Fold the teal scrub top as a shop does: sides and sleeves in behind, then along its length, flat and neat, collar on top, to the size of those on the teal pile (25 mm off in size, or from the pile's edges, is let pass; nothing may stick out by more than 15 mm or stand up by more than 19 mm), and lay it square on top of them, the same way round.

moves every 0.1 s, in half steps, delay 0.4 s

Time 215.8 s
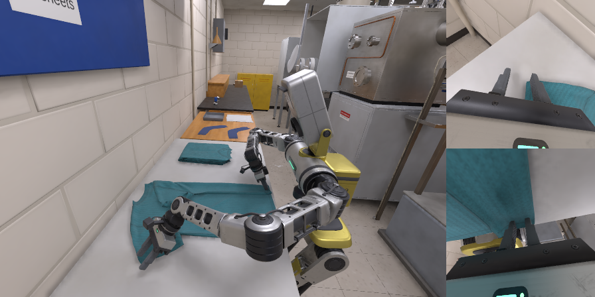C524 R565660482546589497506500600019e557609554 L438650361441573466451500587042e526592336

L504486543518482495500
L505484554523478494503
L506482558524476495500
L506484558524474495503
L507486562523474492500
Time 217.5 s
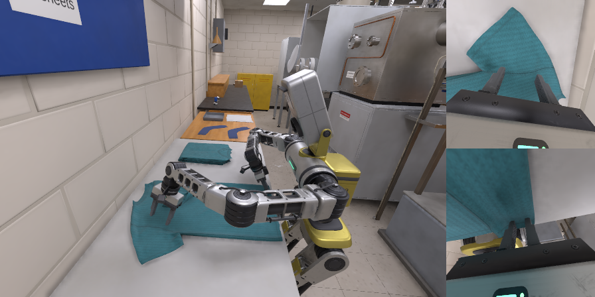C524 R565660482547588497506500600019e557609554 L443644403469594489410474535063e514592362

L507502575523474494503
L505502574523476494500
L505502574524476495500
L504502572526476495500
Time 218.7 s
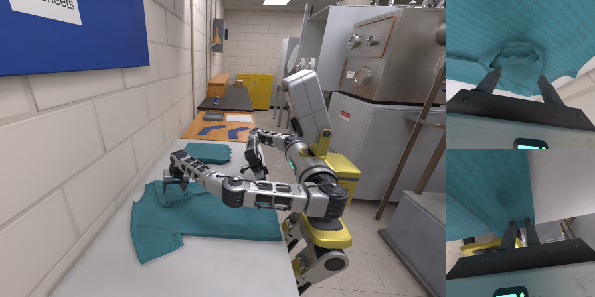C524 R565660482547588497506500600019e557609554 L446646449478594526406487470077e512598388

L499540510505496497500
L504536495499498498500
L508526488496500499500
L512516479496500499500
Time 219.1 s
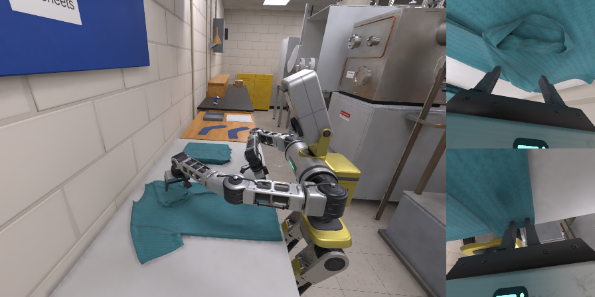C524 R565660482547588497506500600019e557609554 L444650462476589539413498451080e514602396

L517508470495500496500
L521502464495500496500
L521500464494500498500
L521500462495500496500
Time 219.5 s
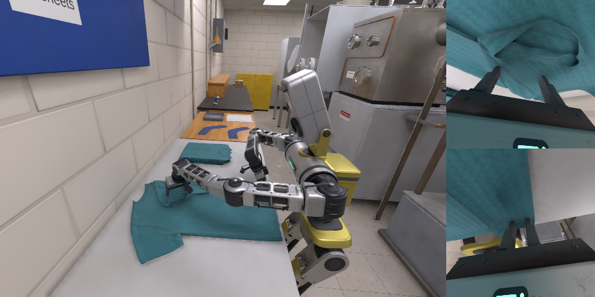C524 R565660482547588497506500600019e557609554 L445657463477589539414500449080e514606397

L523500463495502496500
L523500463495502496500e499492454
L524500461497500497500e499492452
L522500461497500497500
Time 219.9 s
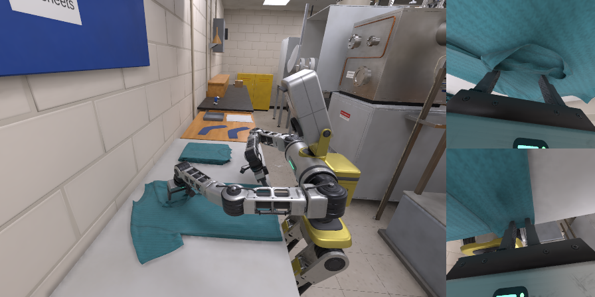C524 R565660482547588497506500600019e557609554 L449658455478591535414500448080e513607386

L522502461495500496500
L524502461
L523500463497500497500
L520494466
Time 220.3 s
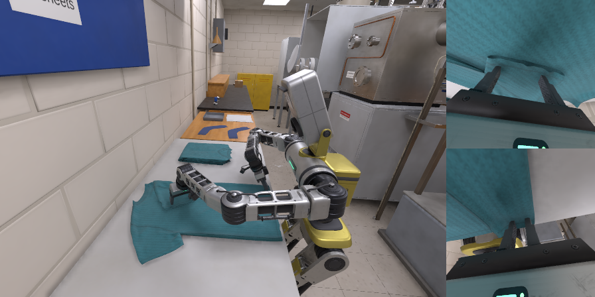C524 R565660482547588497506500600019e557609554 L453658448480592533414500449080e512605375

L516484475
L511472482
L508464488
L504468493
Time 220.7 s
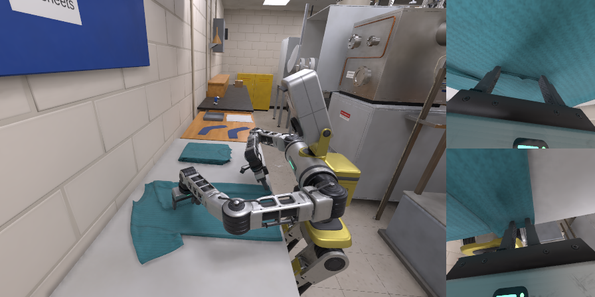C524 R565660482547588497506500600019e557609554 L458658440482594530414500449080e513605366

L501478498
L500488500
hold
hold
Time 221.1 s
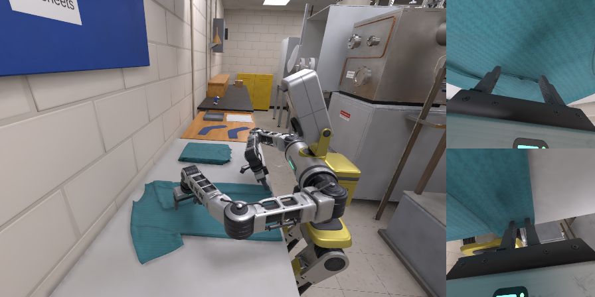C524 R565660482547588497506500600019e557609554 L462654435482594530414500449080e514603360

L500500500
R501502498 L501500498498500499497
R500498500 L498498491496506501500
R500492500500500500503 L494494484491512504495
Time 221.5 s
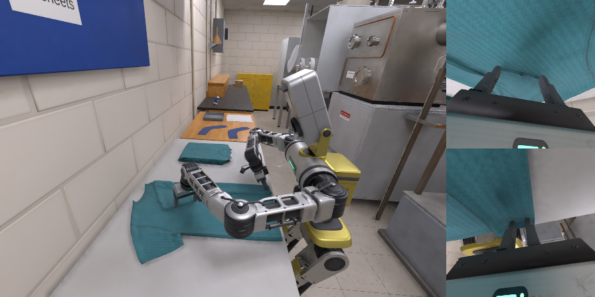C524 R565660482547588497506500600019e557609554 L462650434483594530414500449080e514601360

R499482498 L491492472484518504500
R495472494500500500505 L491490466478524504495
R493468488 L490490464477526506500
R490470478500502500504 L488492463477528506495
R489474466 L486492461477528506500
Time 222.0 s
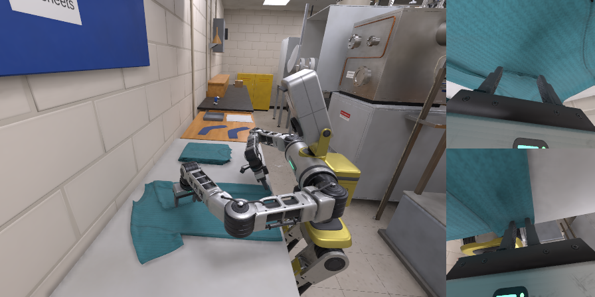C524 R565659482547588497506500600019e557609554 L462650433483594528413499451072e514600360

R488478457500504500504 L488492461476526505497
R488482449500506500500e449494462 L488496461476526505500
R489486445499506498500e448490456 L486496463477526506497
R490488441499506498500e449494448 L485496460477526506500
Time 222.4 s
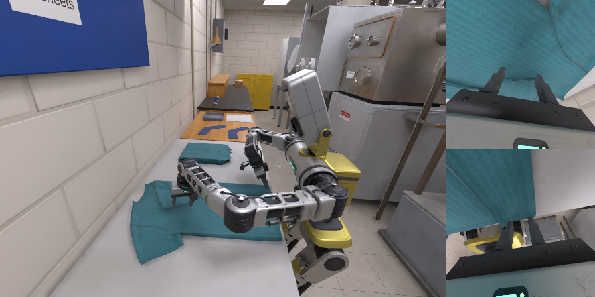C524 R564653481547588497506500600030e553607552 L460648426483597516406489468062e514597361

R489490436500508500505 L485496460477526506500
R490492435499508502500 L486498461477526506500
R490492433499508502500 L485500460476526505500
R490494428500506500500 L484498462476526505500
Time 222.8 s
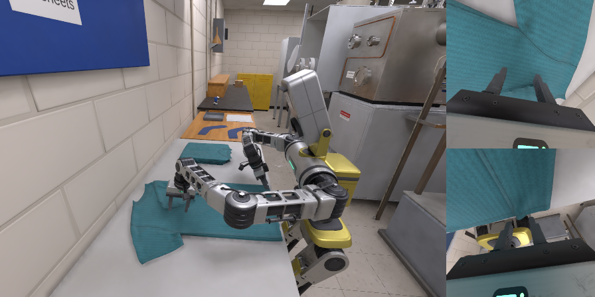C524 R561649469547588496510500600034e542605543 L457646417481598501402481493056e514594361

R490498426498506499500 L483498464477526506500
R492500427498508499500 L483500464478526504500
R496502428500508500500 L485502464478526504500
R495506430500508500500 L485502464477528506500
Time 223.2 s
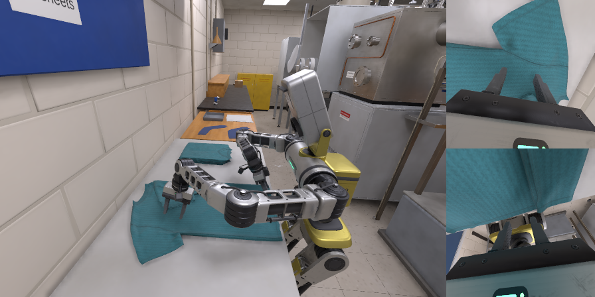C524 R559647457546588494514500599039e532605531 L454646409476597490403478513056e514592360

R495508432499506502500 L485504466477528506500
R496508434498506501500e484496439 L485504466477526506500
R496508436498506499500 L484504468477526506500
R495510438498506499500 L482506468477526506500
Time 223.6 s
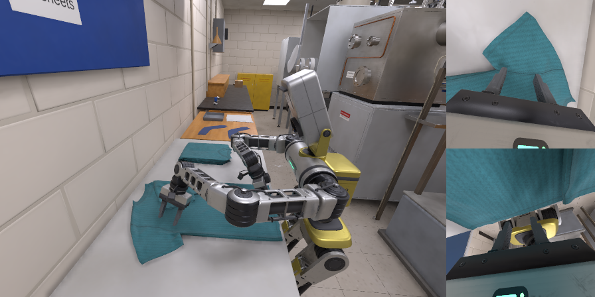C524 R558646439546588491520499598039e524606516 L450645400469593478410479538056e515590358

R496512441500506500500 L483508466477526506500
R498514443500506500500 L481508465477526506500
R499514446 L481510465477526506500
R498514449499504502500 L480514463477526506500
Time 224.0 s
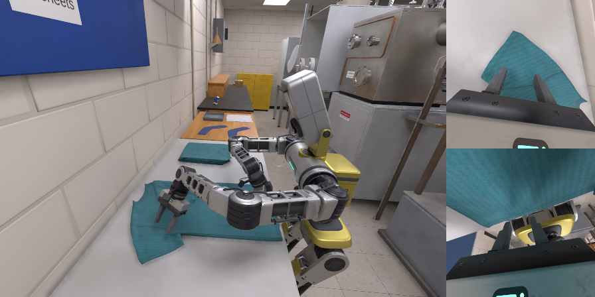C524 R557648425546588489525500597039e520606502 L446646393460586470421483559056e516590355

R497516453 L478520460480524505500
R500520458 L482524463485518502500
R500522465 L484526468491510502493
R500522473 L487528480
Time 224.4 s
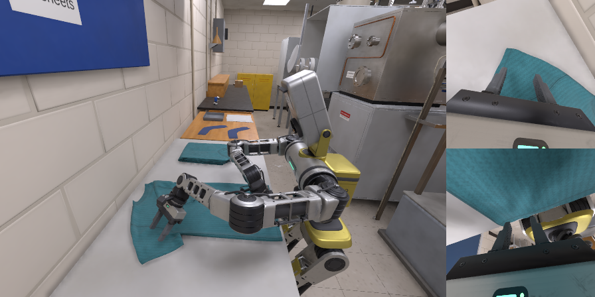C524 R556651413546588487528499596039e519607491 L442648385450579465435492576056e517590352

R501522482498500499503 L491530487499500502489
R501522488 L496528493500500500500
R501520490 L497524495
R500514494 L497516497
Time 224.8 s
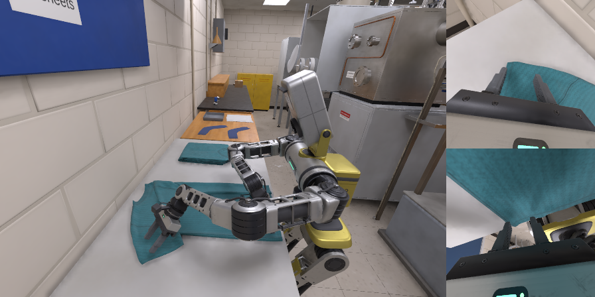C524 R556655404545588487529499596039e520609482 L438653378443574464446500584054e518592349

R501508496500500500497 L499512498
R501504498 L498506499500500500497
hold
L500504500
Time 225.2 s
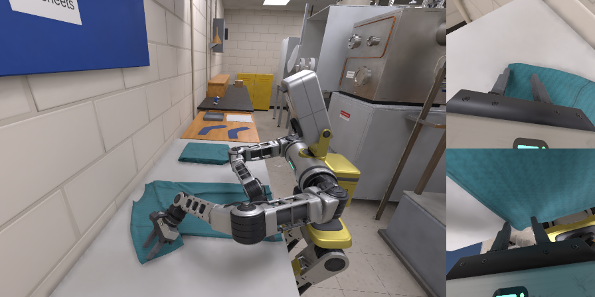C524 R556659401545588486529500596042e521611479 L437658376443573463446500584043e518595349

hold
hold
R500504500500502500503
hold
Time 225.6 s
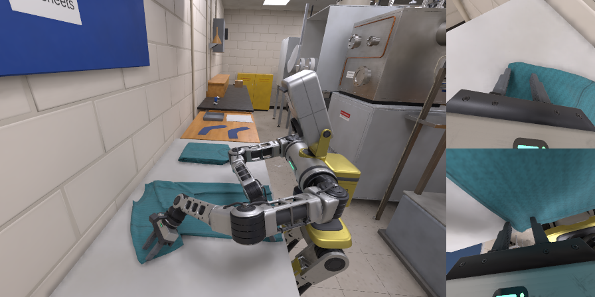C524 R556660400545588486529500596040e521612479 L437660375442573463446500584040e518596349

R499504502500500500497
hold
R499504502502500501493 L500504500500500500493
R501504504 L499504502
R502506507500500500495 L496506505500500500494
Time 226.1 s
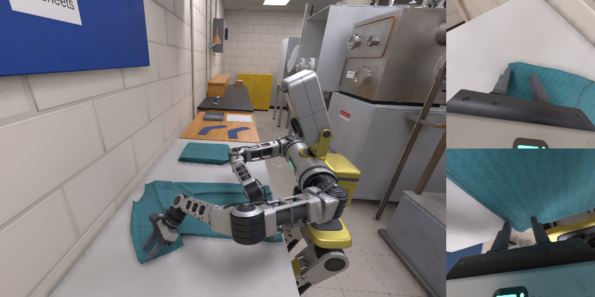C524 R556660400545588486530500595042e521612479 L437660375442573463446500584040e518596349

R502506509 L496506507
R502504509500500500493 L496506507501500498494
R502506509 L496506507
R502506509502500501494 L496506505501500498494
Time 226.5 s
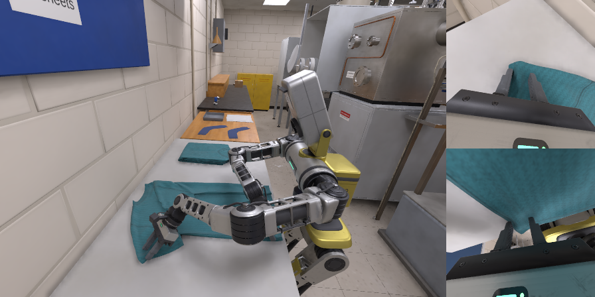C524 R556660400545588486530500596029e521612479 L436660375442573463446500584028e518596349

R502504509 L498506506
R502506509502500501494 L498506506502500499494
R502506509 L498506508
R502504509500500500497 L496504507500500500496
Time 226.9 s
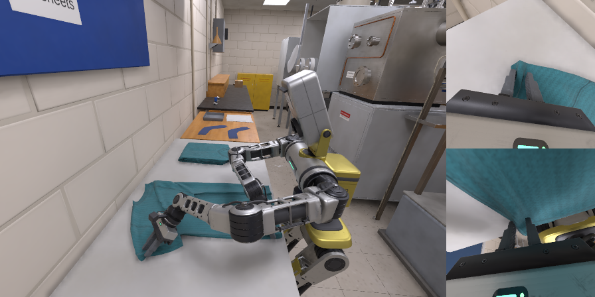C524 R557660401545588486530501595016e521612481 L435660377442573463446500584016e517596351

R502504509 L496504507
R502506509 L496506505
R502506507 L498506506
hold
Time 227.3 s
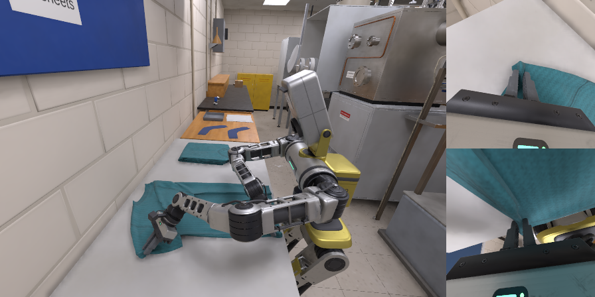C524 R557660403545588486530500595006e521612482 L435660378442573463446500584006e517596352

R501506504
L499506502
hold
hold
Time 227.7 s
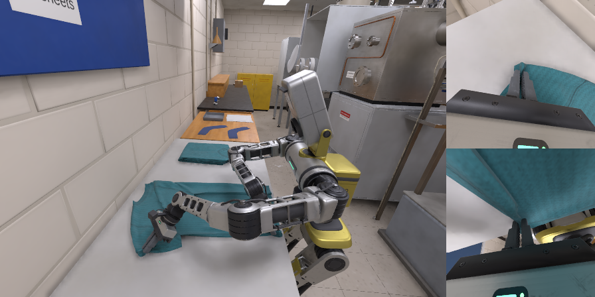C524 R557660404545588485530501595006e521612483 L434660379442573463446500584006e516597353

hold
R501500504 L499494502
R501494504 L499482504e502482499
R501490504500498500495 L498472506501502498500
R501486504 L498470508500502500495
R501486504 L498472506500502500500
R501486504498498501500 L498468508500504500500
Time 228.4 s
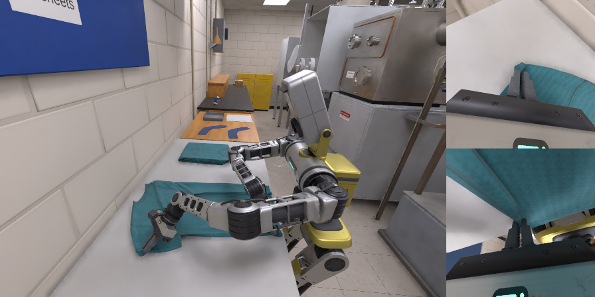C524 R557660404545588485530501595006e521612483 L434660379442573463446500584006e516596353

R501486504 L497464510500504500500
R500484506498498499500 L499464512500504500500
R502484507498496499500 L497462518500508500500
R502484509498494501500 L498460522500510500500
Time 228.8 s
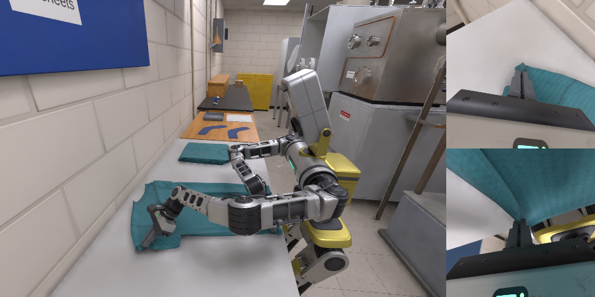C524 R557658405545588486529501596004e520610484 L434653380442573464447500585003e516593353

R501484511498494501500 L498458529500512500500
R500482515498492499500 L498456535500514500500
R501482517498490499500 L496456541500518500500
R503482520498488499500 L497456547500520500500
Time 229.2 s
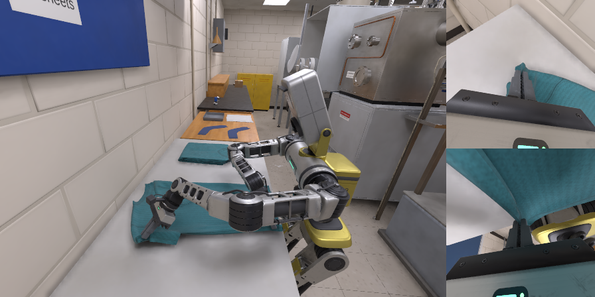C524 R558654406545588485527502596004e520609485 L433646383441573466451500587003e517589353

R502484523498488501500 L496458555500524500500
R500484527498486501500 L496460563500526500500
R500486527498484499500 L496464572502528501500
R500488529498484499500 L497468576502532501500
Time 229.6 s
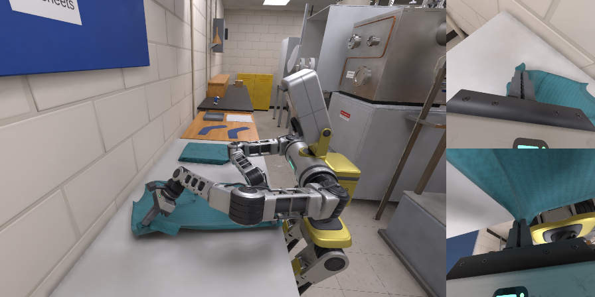C524 R558650409545588486521504598004e520607488 L433636390437573473460500592003e517585354

R501490534496482499500 L497474580500534500500
R503494534496482501500 L498482585500536500500
R501500534498482501500 L498496587500536500500
R501502534498482499500 L498510585500536500500
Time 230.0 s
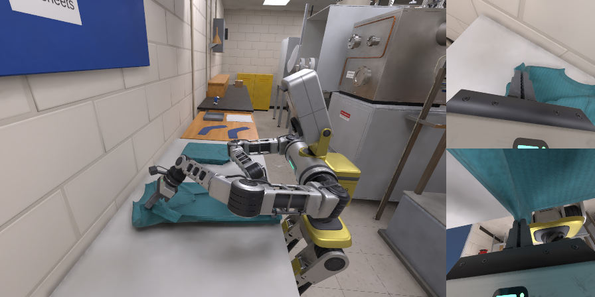C524 R558647415546588489511506599004e519606491 L432628404433573485478500598003e516581358

R501506534496482499500 L497520582500534500500
R501508532496482499500 L500526579502532501500
R500510529498482499500 L500530573502530501500
R500512527498484499500 L499534566500528500500
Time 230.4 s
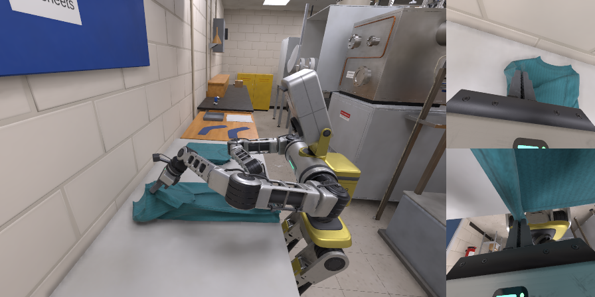C524 R558646422547588493499509600004e520606496 L431624422432573503504500600003e515581365

R502514523498488499500 L499536560499524502500
R500514521498490499500 L499538554500522500500
R499514518498490499500 L500538544500520500500
R499514516496490499500 L500538537502516501500
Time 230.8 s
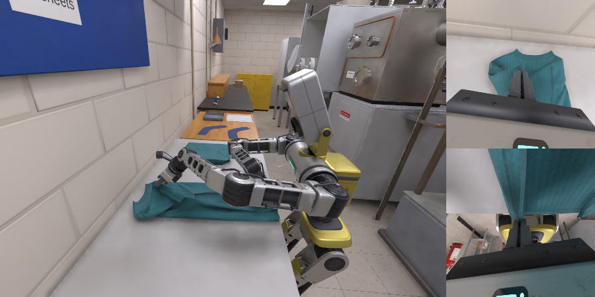C524 R558647429548588497485512598004e521608501 L431629439435573519528500596003e513586372

R500512513 L501538532502512501500
R502512509498494499500 L501536525500510500500
R500512506 L500534521500508500500
R500510506498496499500 L500532515500506500500
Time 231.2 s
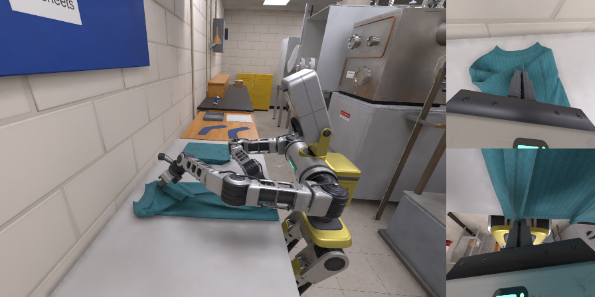C524 R558650433549587499477513596004e522610505 L431637450439573530544500590003e512592380

R500510506 L500530513500506500500
R501510504498498499500 L500526508
R499510502 L499524504500502500500
R499508502 L501524504
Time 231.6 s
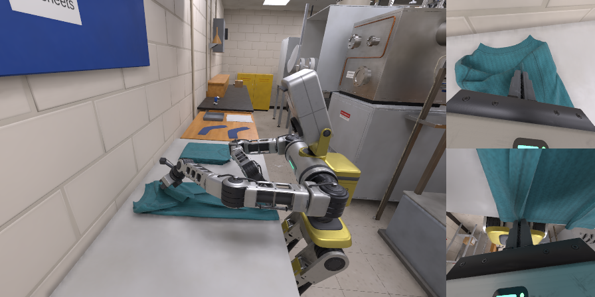C524 R558653436549587500473515595004e522612507 L431645456441573535551500586003e512597384

R500508500498498499500 L499522504500502500500
R500506500 L499520502
R500504500 L500514500
hold
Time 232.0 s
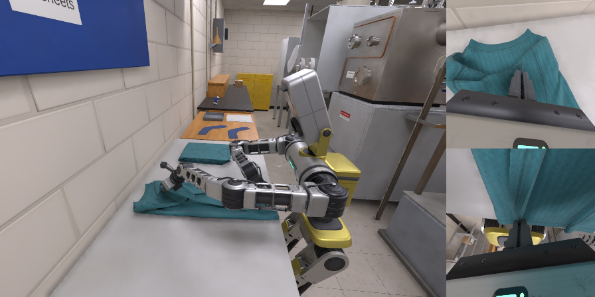C524 R558655436549587500472517595004e523613508 L431651458442573536553500585003e512601387

hold
hold
hold
L501498502500500500510
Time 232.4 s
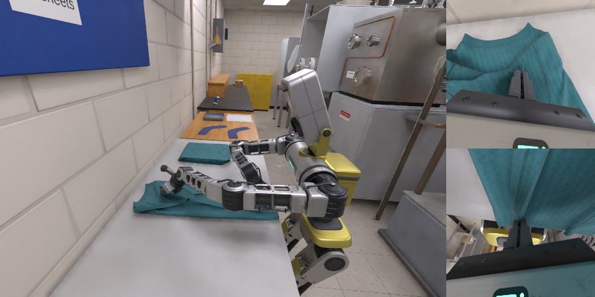C524 R558656437550587499471517594004e523614509 L431655459443573537554500584003e512603388

L505498506500500500525
L507498512
L510496515500500500504
L510486515
L509476513500496500500
L510466509499492498500
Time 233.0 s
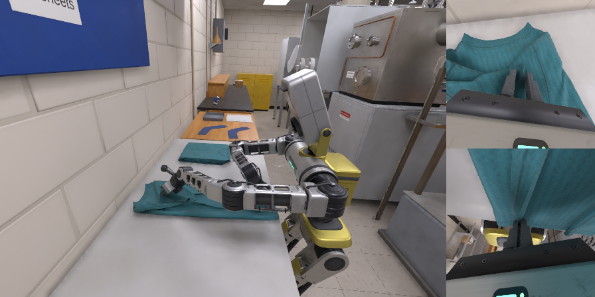C524 R558656437550587499471517594004e523614509 L431655459443573537554500584028e512603388

L512460501497486497503
L516468473497480495500
L520484445498476493500
L521494427498474493500
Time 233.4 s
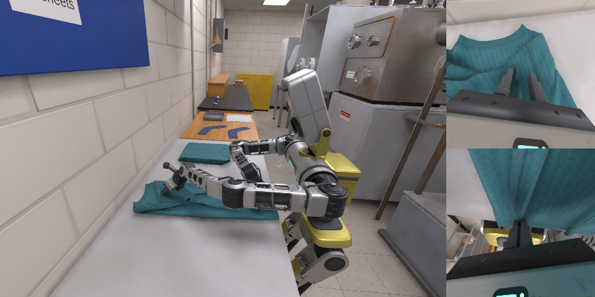C524 R558656437550587499471517594004e523614509 L433652462442573536553500585032e512601389

L522496423497476495500
L526498424497474495500
L530502425498472493500
L537508432498472493500
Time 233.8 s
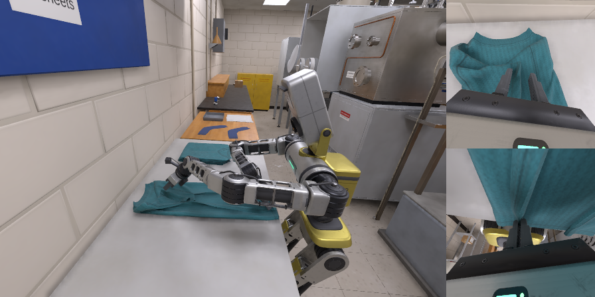C524 R558656437550587499471517594004e523614509 L436646457441576527541500591035e512594385

L541516439498472493500
L533526451500476494500
L517534463499480496500
L498538477499486498500
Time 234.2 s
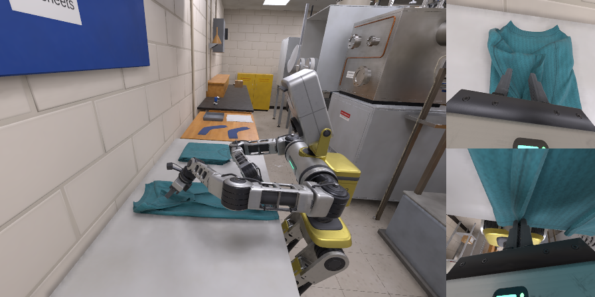C524 R558656437550587499471517594004e523614509 L442645441440578514522500598035e512590372

L481534488500492500500
L468522495499496502500
L461510499499498504500
L456504500499500504500
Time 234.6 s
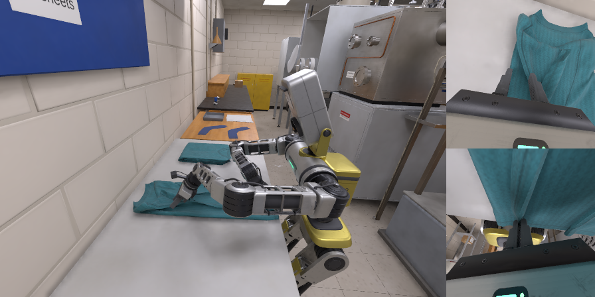C524 R558656437550587499471517594004e523614509 L449650430441581503504500600035e513590366

L456502502500500506500
L456500502500500506500
L454500501500502506500
L454502501502502507500
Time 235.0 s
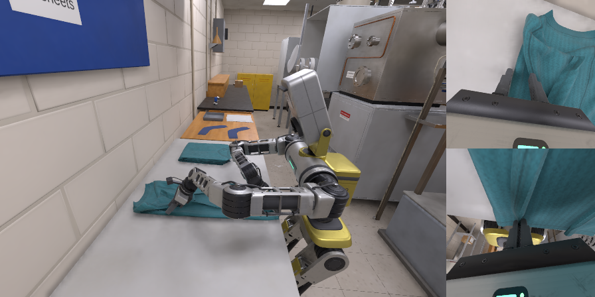C524 R558656437550587499471517594004e523614509 L444655428440580500500500600035e512593369

L454502499502502509500
L454500501499506510500
L454500501499508510500
L456502500502508509500
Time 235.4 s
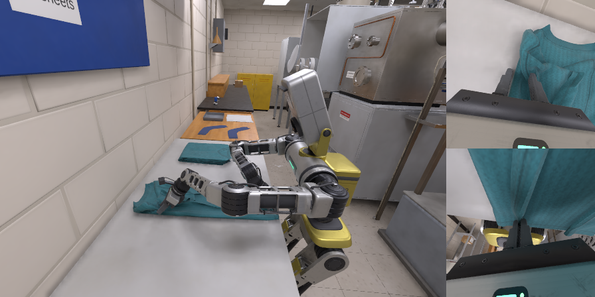C524 R558656437550587499471517594004e523614509 L433655428437578500500500600035e512596374

L456500500501508511500
L458500500501508511500
L460500501501508511500
L463500498502508509500
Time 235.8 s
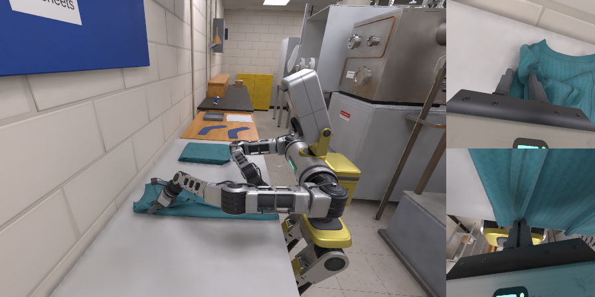C524 R558656437550587499471517594004e523614509 L423656428432574502504500600035e512599379

L466500501502508509500
L473500500500504508500
L482500499500502506500
L490500499501502502500
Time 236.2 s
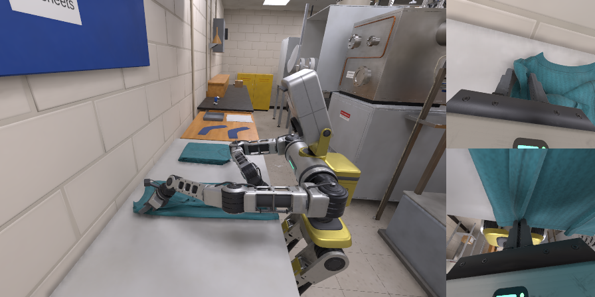C524 R558656437550587499471517594004e523614509 L414656428427568507510500600035e512603385

hold
hold
hold
L501498498
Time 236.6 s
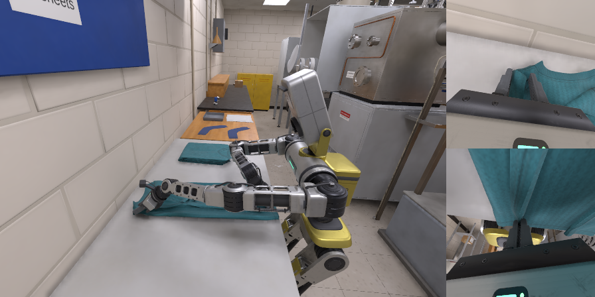C524 R558656437550587499471517594004e523614509 L408656428424565510514500599035e513607391

L501496498
L502492499
L506484502499498498504
L506474500499496498500
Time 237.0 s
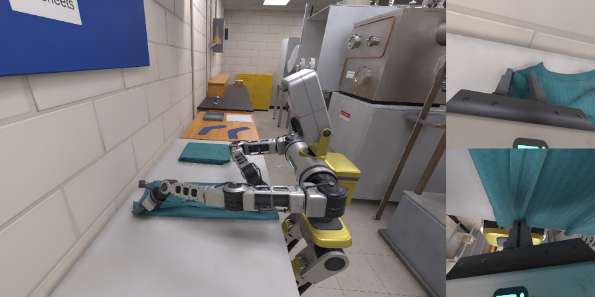C524 R558656437550587499471517594004e523614509 L408656428424564511514500599035e514607392

L513470500499492496507
L522470496500488494500
L533474501501480490511
L539484503500472487500
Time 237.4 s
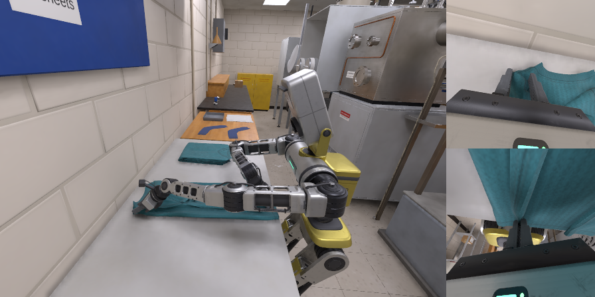C524 R558656437550587499471517594004e523614509 L408654428425565510514500599039e513606390

L545492511500468485511
L547494512500466485500
L547498512502466486509
L547502516502466486500
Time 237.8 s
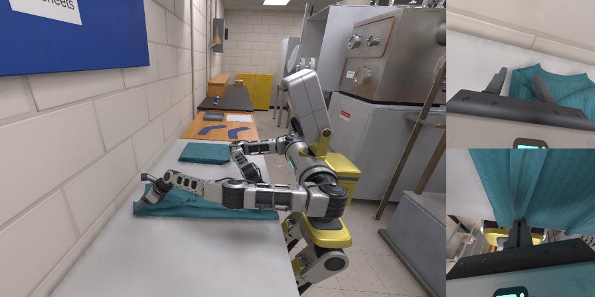C524 R558656437550587499471517594004e523614509 L413648428427568503504499600057e512599386

L549510518504466487508
L551520519504470487500
R500500500500500500510 L545530517504476487503
R500502500500500500504 L536532519503484490500
